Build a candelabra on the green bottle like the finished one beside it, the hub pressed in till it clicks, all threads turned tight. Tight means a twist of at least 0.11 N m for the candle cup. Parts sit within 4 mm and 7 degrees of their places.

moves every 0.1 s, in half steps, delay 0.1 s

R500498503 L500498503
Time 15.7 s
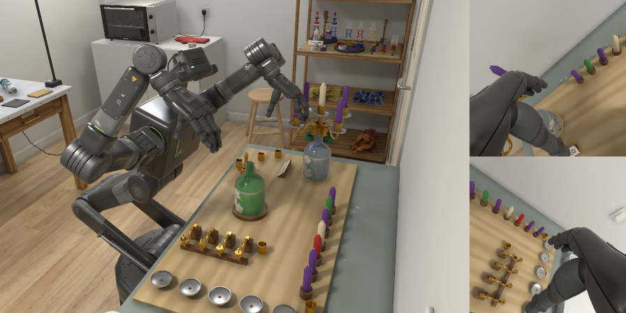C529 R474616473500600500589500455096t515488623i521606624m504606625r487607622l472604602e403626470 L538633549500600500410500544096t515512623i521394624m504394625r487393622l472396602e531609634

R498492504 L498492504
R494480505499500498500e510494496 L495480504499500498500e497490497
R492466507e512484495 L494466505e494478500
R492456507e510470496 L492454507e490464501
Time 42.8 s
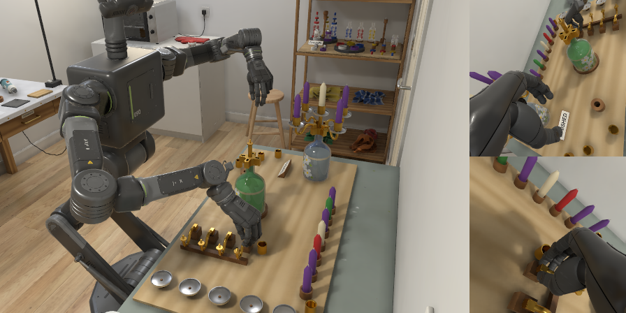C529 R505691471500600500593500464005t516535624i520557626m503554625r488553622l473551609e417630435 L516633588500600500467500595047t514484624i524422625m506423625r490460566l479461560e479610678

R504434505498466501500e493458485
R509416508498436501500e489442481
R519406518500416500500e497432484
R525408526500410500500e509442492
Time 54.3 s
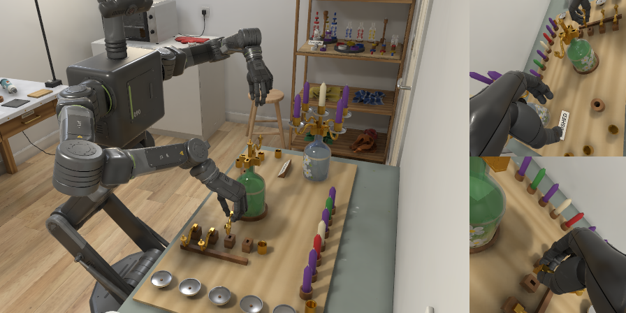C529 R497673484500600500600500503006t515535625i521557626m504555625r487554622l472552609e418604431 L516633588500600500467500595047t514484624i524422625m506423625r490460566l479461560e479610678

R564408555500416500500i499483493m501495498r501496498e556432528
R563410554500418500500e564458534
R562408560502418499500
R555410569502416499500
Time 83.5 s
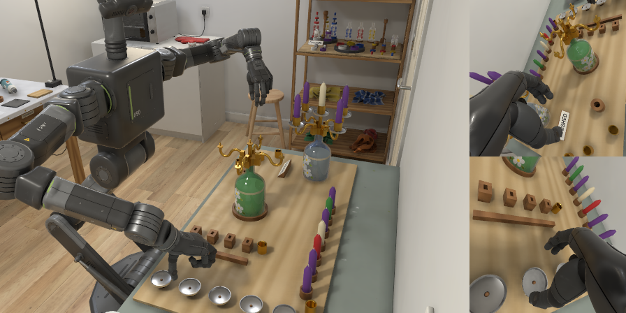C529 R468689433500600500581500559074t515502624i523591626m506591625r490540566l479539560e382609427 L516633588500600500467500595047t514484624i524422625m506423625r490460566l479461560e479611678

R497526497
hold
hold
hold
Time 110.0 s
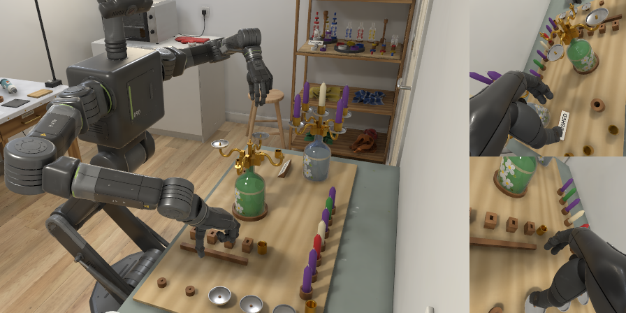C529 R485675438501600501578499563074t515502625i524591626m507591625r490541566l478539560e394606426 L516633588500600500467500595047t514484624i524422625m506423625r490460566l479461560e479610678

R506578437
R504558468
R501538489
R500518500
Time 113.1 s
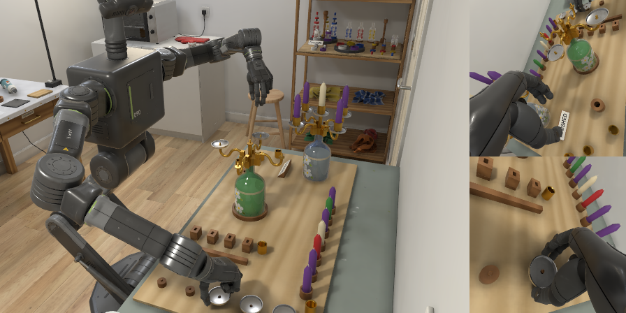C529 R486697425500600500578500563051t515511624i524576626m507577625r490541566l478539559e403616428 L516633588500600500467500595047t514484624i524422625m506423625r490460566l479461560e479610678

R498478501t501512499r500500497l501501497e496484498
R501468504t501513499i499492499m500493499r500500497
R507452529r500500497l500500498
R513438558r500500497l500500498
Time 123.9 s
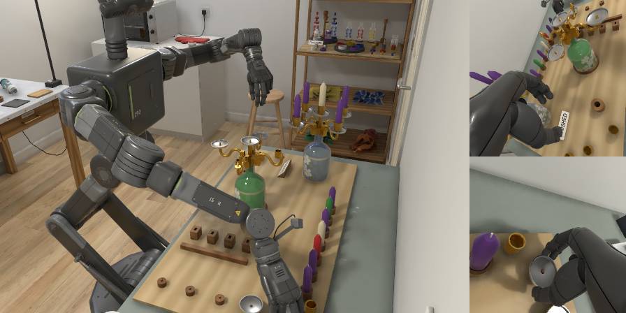C529 R525697409500600500548500412052t515510624i524576625m507579625r490540566l478540559e442615446 L516633588500600500467500595047t514484624i524422625m506423625r490460566l479461560e479610678

R498484501t501511499i500496499m499496499r500501498l501500498
R498476501t501513499i500494499m499495499r500500497e500482497
R498470507l501501497
R495458531501500502500t500512499i499492499m500494499r500500497
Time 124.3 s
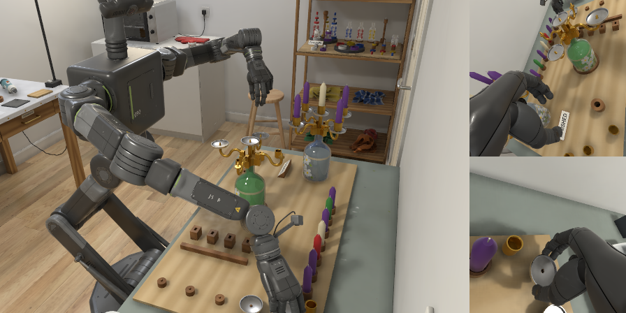C529 R525693410500600500548500412049t515513624i524576625m506578625r490540563l479540557e442612445 L516633588500600500467500595047t514484624i524422625m506423625r490460566l479461560e479610678

R494446561r500500497l500500498
R494436590l500500498
R492430610501502502500i499493499r500500497l500500498e493438498
R492424621e502438506
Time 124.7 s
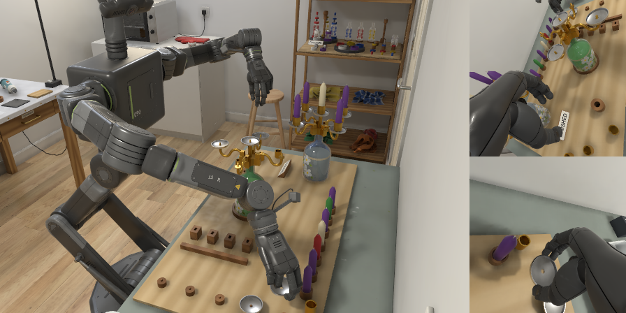C529 R524683423500600500548500412048t515513624i524576625m506577625r490540561l479540554e439605443 L516633588500600500467500595047t514484624i524422625m506423625r490460566l479461560e479610678

R490420623r500501497l500501498e508440512
R493420623501500504500e514446519
R494418622e522448528
R497418619r500501499l500501498e525448534
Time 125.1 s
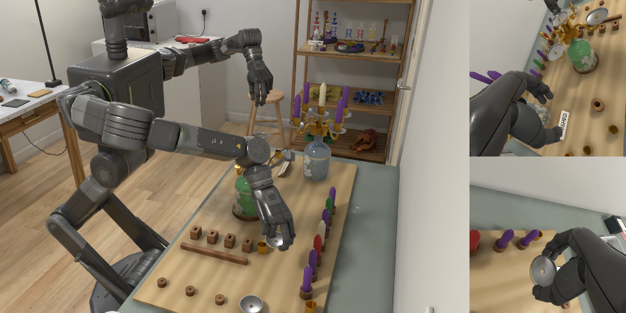C529 R523668447498600500547501412048t515513624i524576625m506577625r490541557l478541552e440593445 L516633588500600500467500595047t514484624i524422625m506423625r490460566l479461560e479610678

R499418620503500503500
R502418618
R506416619503498503500r500501499
R509422620e541454565
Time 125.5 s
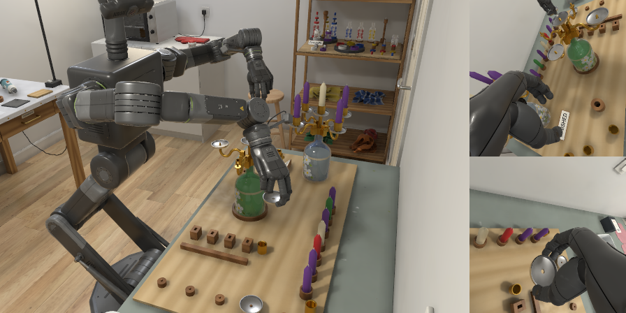C529 R523650473497600501547503412048t514513624i524576625m506577625r490542556l478542551e447581455 L516633589500600500467500595047t514484624i524422625m506423625r490460566l479461560e479611678

R514428623501498504500
R520442623
R523462618
R520482596
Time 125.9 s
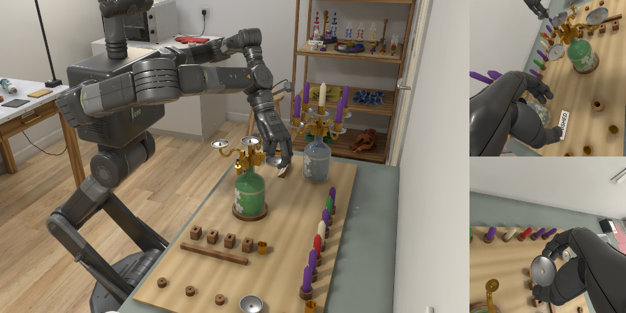C529 R527639498495600501548504412048t515513624i524576625m506577625r490542556l478542550e456575470 L516633589500600500467500595047t514484624i524422625m506423625r490460566l479461560e479610678

R514496565e528500553
R506502532
hold
hold
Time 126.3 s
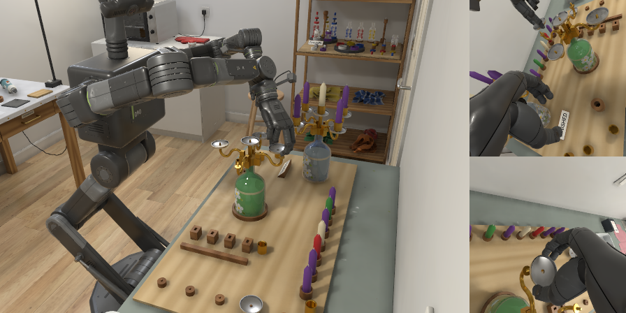C529 R529638507495600502548504412048t515513624i524576625m506577625r490542556l478542550e459576477 L516633589500600500467500595047t514484624i524422625m506423625r490460566l479461560e479610678

hold
hold
hold
hold
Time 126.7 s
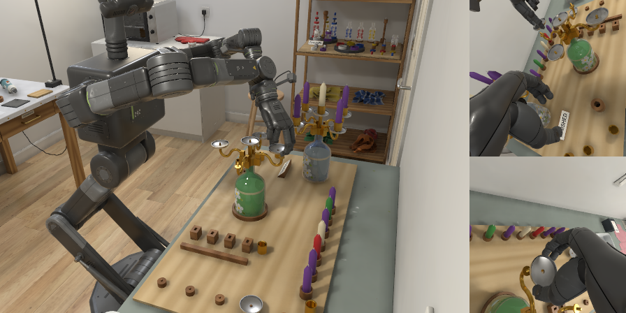C529 R529638507495600502548504412048t514513624i524576625m506577625r490542556l478542550e459576477 L516633589500600500467500595047t514484624i524422625m506423625r490460566l479461560e479610678

R496498498
hold
hold
R497498497
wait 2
R498498501
R503500503498500501500
R504502505
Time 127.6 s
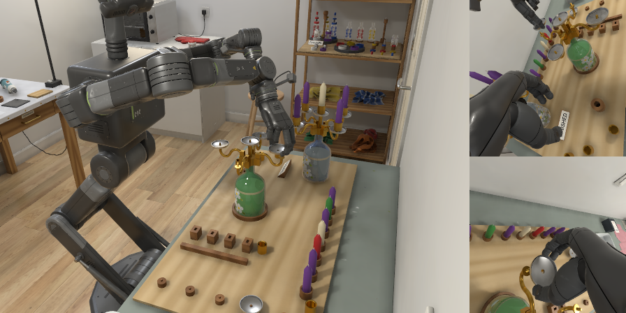C529 R529639507495600502548504412048t514513624i524576625m506577625r490542556l478542550e460576478 L516633589500600500467500595047t514484624i524422625m506423625r490460566l479461560e479610678

R505502506497500503500
R504502507497500503500
R505502506497500503500
R505502506
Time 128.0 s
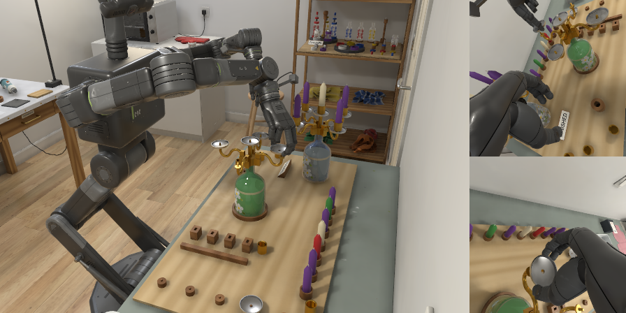C529 R531639508493600500548503412048t514513624i524576625m506577625r490542556l478542550e461577481 L516633589500600500467500595047t514484624i524422625m506423625r490460566l479461560e479610678

R505502506497498503500
R505502506
R504502505496500501500
R503502503
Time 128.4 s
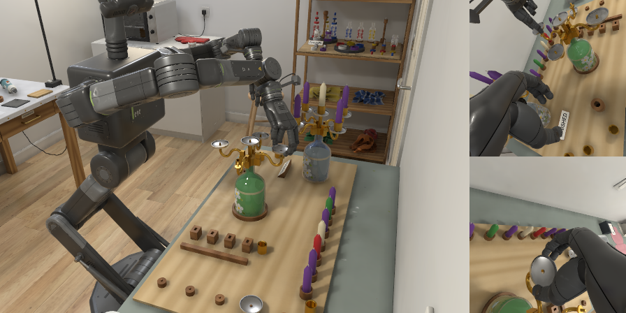C529 R532640509491600498548502413048t515513624i524576625m506577625r490542556l478542550e463578484 L516633589500600500467500595047t514484624i524422625m506423625r490460566l479461560e479610678

R500502503
R497504500500500500500
R497506500
R497508497
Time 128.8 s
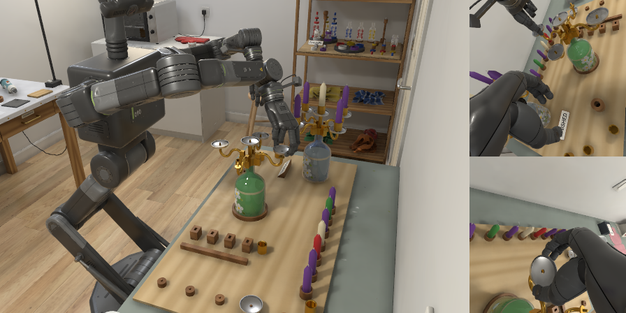C529 R533641510491600497548501412048t514513624i524576625m506577625r490542556l478542550e463579484 L516633589500600500467500595047t514484624i524422625m506423625r490460566l479461560e479610678

R497510500
R497510500
R497510500
R496506498
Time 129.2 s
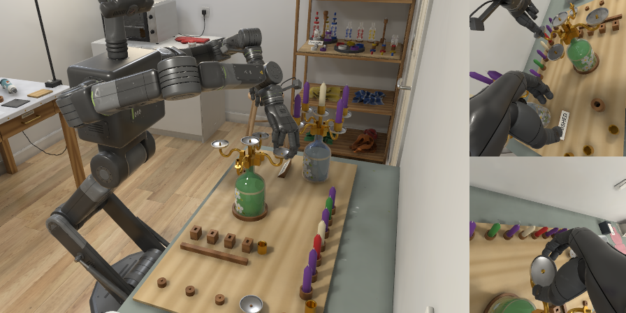C529 R533644510491600497548501412048t515513624i524576625m506577625r490542556l478542550e464580484 L516633589500600500467500595047t514484624i524422625m506423625r490460566l479461560e479610678

hold
hold
hold
Rt500506500i499497500m500497500
R499496498t499500500i500499500m500499500
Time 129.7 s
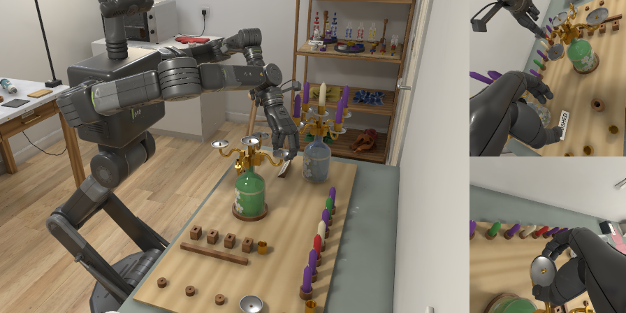C529 R533645510491600497548501412049t514513624i524576625m506577625r490542556l478542550e464580484 L516633589500600500467500595047t514484624i524422625m506423625r490460566l479461560e479610678

Rt500499500i500501500m500501500
R497494500t500499500i500502500m500502500
R497486500t500499500i500503500m500503500
R495476497t500498500i500503500m500503500
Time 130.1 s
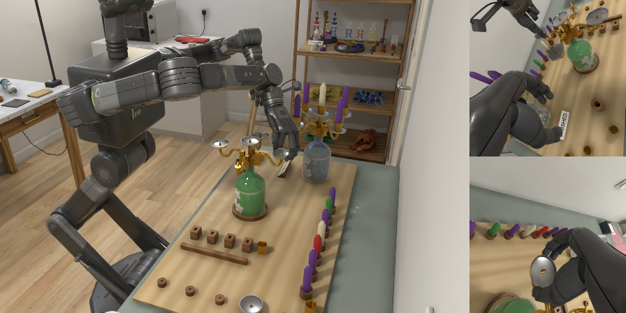C529 R533644510491600497548501412052t514511625i523578625m506579625r490542556l478542550e464580484 L516633589500600500467500595047t514484624i524422625m506423625r490460566l479461560e479610678

R486466475t501493500i500510500m500509500r500500503l500498503e486476483
R474464449t501491500i500512500m500511500r500499504l500499503e472468458
R461476412502500499500t501494500r500498508l501498505
R451498386l501499503
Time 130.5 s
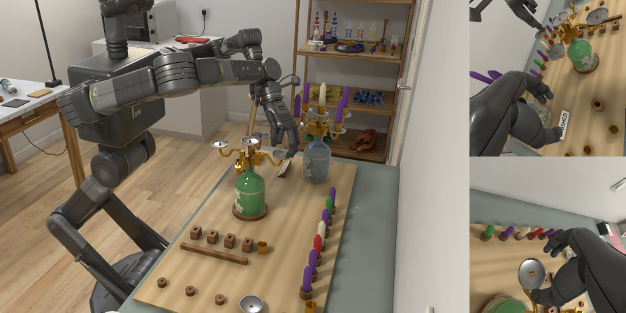C529 R531639506491600496548501412067t515505625i523587625m506587625r490542558l478541553e461576480 L516633589500600500467500595047t514484624i524422625m506423625r490460566l479461560e479610678

R453528373502500496500l501498503
R458550375502500496500r500500502l501499503e441516408
R464568383502500496500r500500502
R467574386l500500502
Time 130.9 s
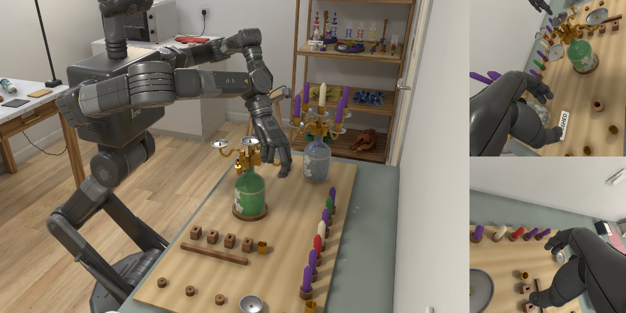C529 R522643482494600498548501413074t515502625i523591625m506591625r490540565l479539557e450577461 L516633588500600500467500595047t514484624i524422625m506423625r490460566l479461560e479610678

R470580386502500496500
R470582386l500500501e450544440
R468584387502500496500e453542449
R470582386500500494500e451542453
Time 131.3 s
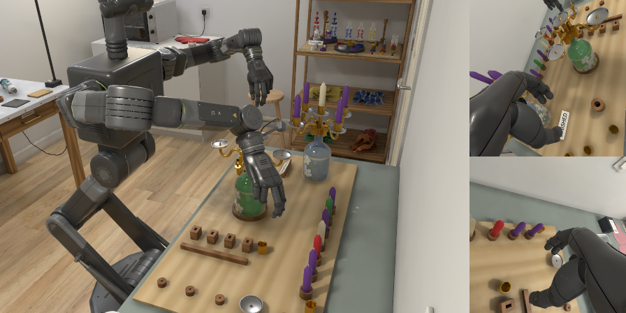C529 R516661457496600499549501413074t515502625i523591625m506591625r490540566l479539559e438587444 L516633589500600500467500595047t514484624i524422625m506423625r490460566l479461560e479610678

R471580387500500494500e449560454
R468580387502500496500e446564457
R465576387502500496500
R467574389
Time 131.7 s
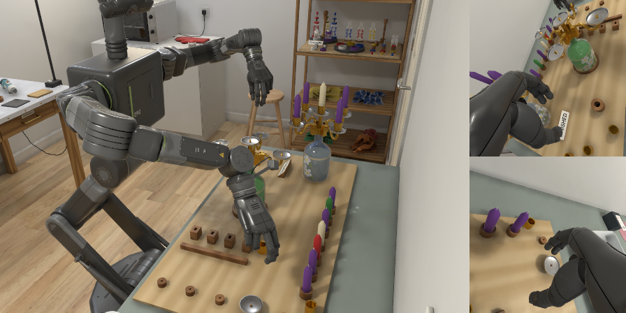C529 R511678434498600500549501413074t515502625i523591625m506591625r490540566l479539559e428598436 L516633588500600500467500595047t514484624i524422625m506423625r490460566l479461560e479610678

R471566409
R479556433
R488540465
R495530488e496528498
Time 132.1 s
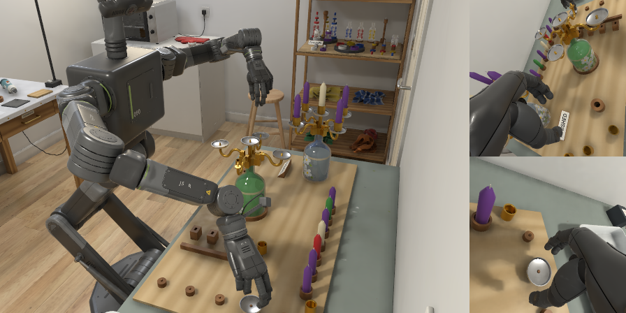C529 R506691417499600501549501413074t515502625i523591625m506591625r490540566l479539559e424606434 L516633588500600500467500595047t514484624i524422625m506423625r490460566l479461560e479610678

R497516500
hold
hold
hold
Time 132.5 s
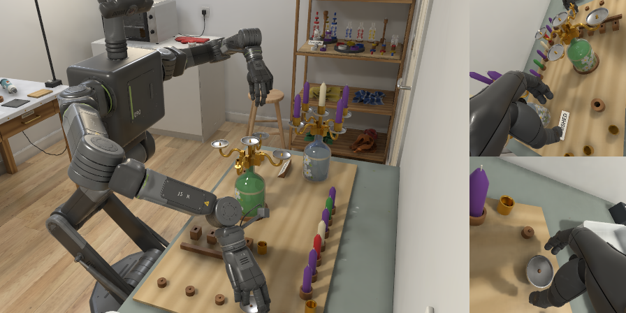C529 R505694417499600500549500413074t515502625i523591625m506591625r490540566l479539559e424608434 L516633588500600500467500595047t514484624i524422625m506423625r490460566l479461560e479610678

hold
hold
R501498502
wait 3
R498506501t500504500i500495500m500495500
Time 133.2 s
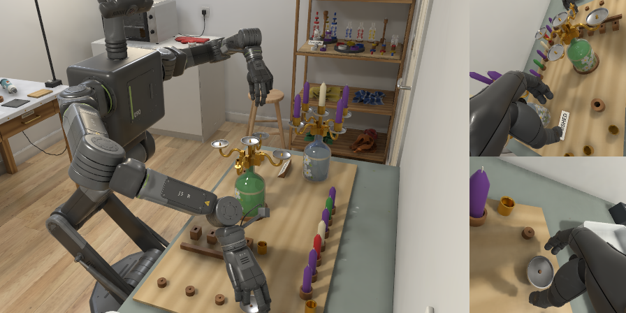C529 R506694417499600500549500413074t515502625i523591625m506591625r490540566l479539559e424608434 L516633588500600500467500595047t514484624i524422625m506423625r490460566l479461560e479610678

R498512501499502498500
R499512498t500504500i500495500m500495500
R499508498t500504500i500495500m500495500
Rt500504500i500495500m500495500
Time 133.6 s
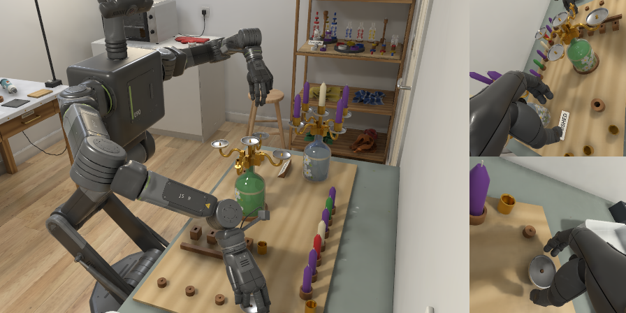C529 R506696417500600500548500412063t515507625i523585625m506585625r490540566l479539559e425610434 L516633588500600500467500595047t514484624i524422625m506423625r490460566l479461560e479610678

Rt500504500i500495500m500495500
Rt500504500i500495500m500495500
Rt500504500i500495500m500495500
Rt500504500i500495500m500495500
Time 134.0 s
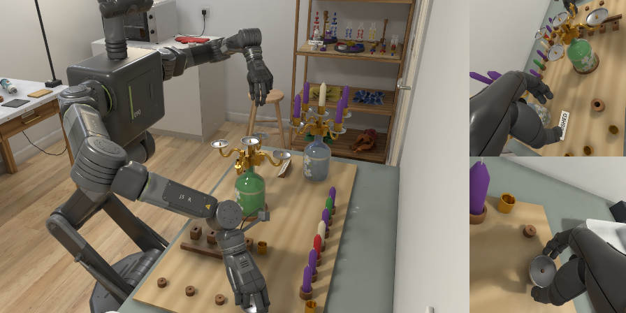C529 R506697417500600500548500412052t515511625i523578625m506579625r490540566l479539559e425610434 L516633588500600500467500595047t514484624i524422625m506423625r490460566l479461560e479610678

Rt500499500i500495500m500495500
Rt500502500i500499500m500499500
Rt500508499i500499499m500498499r500500498l500501499
Rt500513499i500497500m500497499r500500497l501500497
Ri500496500m500496499l501500497
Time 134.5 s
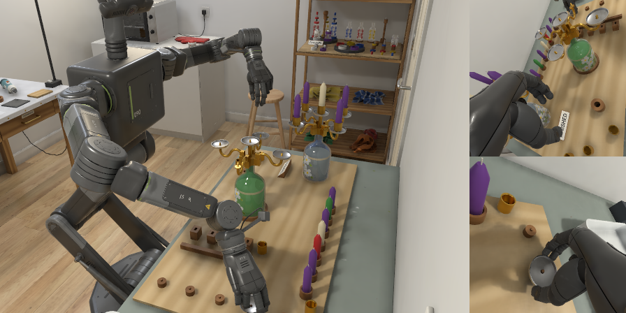C529 R506697417500600500548500412049t515513624i524577625m506578625r490540565l479539558e425610434 L516633588500600500467500595047t514484624i524422625m506423625r490460566l479461560e479610678

Rt500512499i499493500m500493499r500500497l501500497
Ri499492499m500492499r500500497
R498492501t501512499r500500497l500500498
R498484501m500493498r500500497l500500498
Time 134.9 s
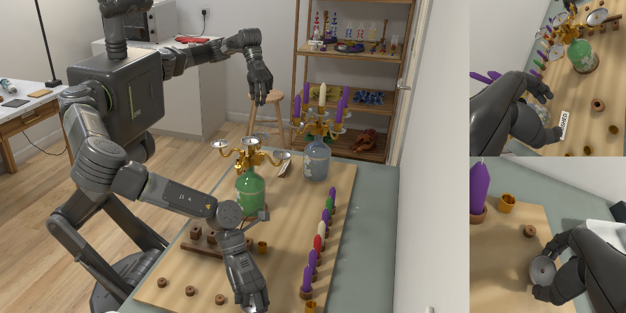C529 R506696417500600500548500412048t515513624i524576626m506577626r491540561l479539555e424610434 L516633588500600500467500595047t514484624i524422625m506423625r490460566l479461560e479610678

R498476501
R497468505i499494499r500501497l500501498
R496452532
R495434565
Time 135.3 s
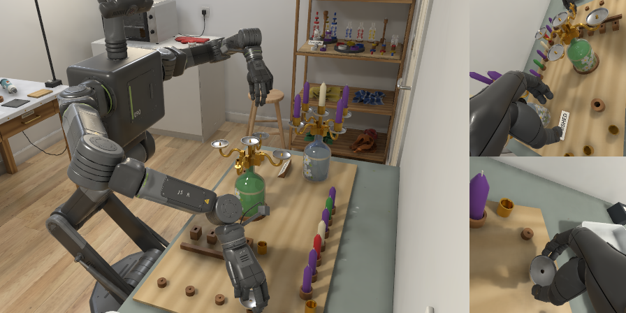C529 R506691419500600500548500412048t516513625i524576626m506576625r491541558l479540552e423607433 L516633588500600500467500595047t514484624i524422625m506423625r490460566l479461560e479610678

R489418597502498499500r499501499l500501499e489456496
R482408616503496500500e492448499
R474402623503494500500e493450501
R470398621503496500500r500501499l500501499e497450503
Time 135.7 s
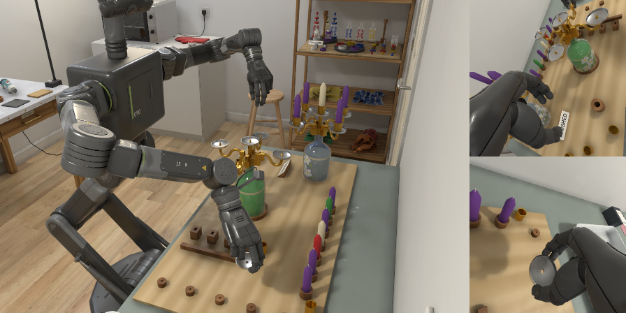C529 R503673440501600501550500413048t516513625i523576626m506576625r490541557l479541551e421598433 L516633588500600500467500595047t514484624i524422625m506423625r490460566l479461560e479610678

R466396617504498499500e498450507
R465392615e509448513
R465394618504500502500e521446521
R469398620504502502500e535442531
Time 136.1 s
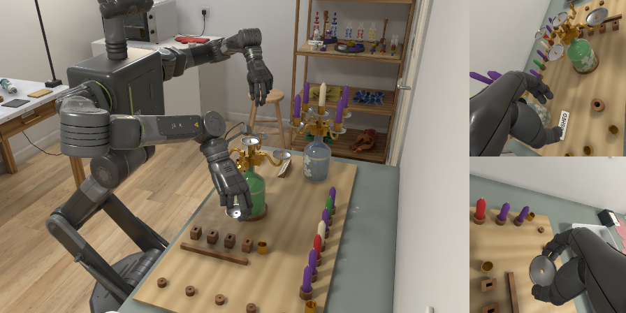C529 R496653463502600503551501414048t516513625i523576626m506576625r490542556l478542551e422588435 L516633588500600500467500595047t514484624i524422625m506423625r490460566l479461560e479610678

R480414626504504502500e556442546
R495430629503504500500
R508458610503504500500
R514480580
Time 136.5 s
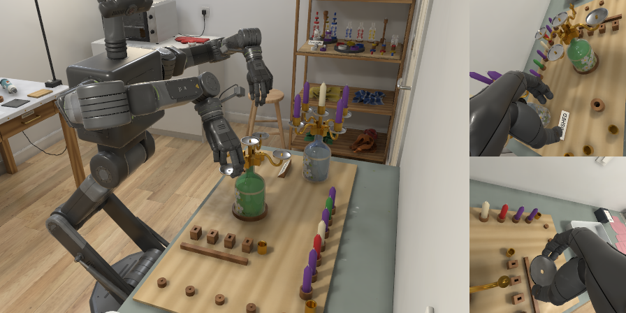C529 R495639487503600504548502413048t516513625i523576626m506576625r490542556l478542551e434578445 L516633589500600500467500595047t514484624i524422625m506423625r490460566l479461560e479610678

R510496542
hold
R497498500
hold
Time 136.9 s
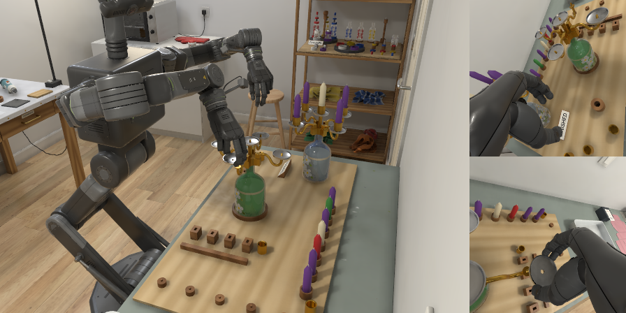C529 R496638493502600505548503412048t516513625i523576626m506576625r490542556l478542551e438577449 L516633588500600500467500595047t514484624i524422625m506423625r490460566l479461560e479610678

hold
hold
R500500500
R501500502
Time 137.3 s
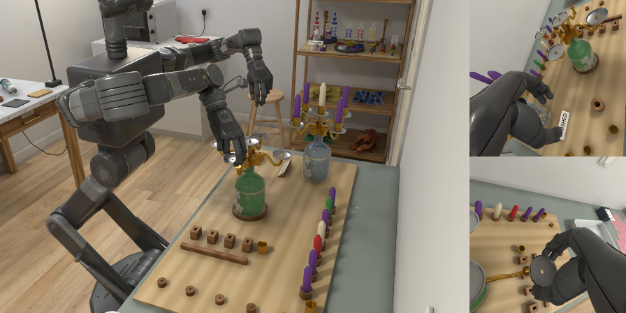C529 R496638493502600505548503412048t516513625i523576626m506576625r490542556l478542551e438577449 L516633589500600500467500595047t514484624i524422625m506423625r490460566l479461560e479610678

R504502502
R505502503
R505504503
R504504505
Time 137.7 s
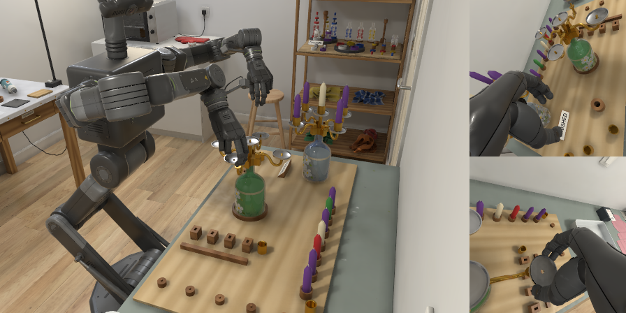C529 R497639494502600505548503412048t516513625i523576626m506576625r490542556l478542551e439578449 L516633589500600500467500595047t514484624i524422625m506423625r490460566l479461560e479610678

R504504505
R505504503
R505504503
R505504503
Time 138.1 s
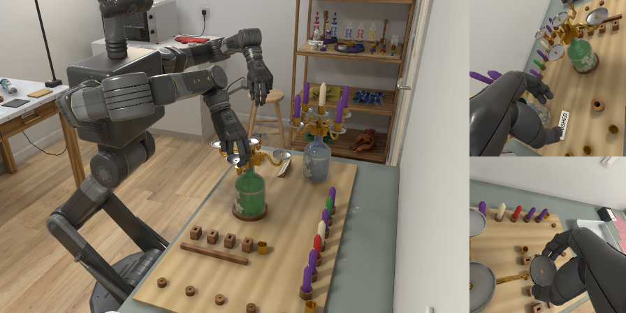C529 R499640495502600505548503412048t516513625i523576626m506576625r490542556l478542551e441578451 L516633589500600500467500595047t514484624i524422625m506423625r490460566l479461560e479610678

R504502505
R501502502
R500504500500500497500
R499506498
